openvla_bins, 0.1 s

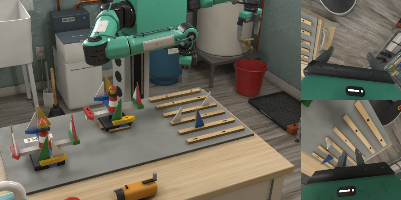R 146 -87 1882, -1 88 48, 14 -48 87, 28. L 465 -313 2111, -1 87 49, 78 -30 54, 110. Base. Camera 1833, 1 -88 -48

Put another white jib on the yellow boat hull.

145 130 135 128 109 118 65 128 128 128 128 128 128 255 128 128 128
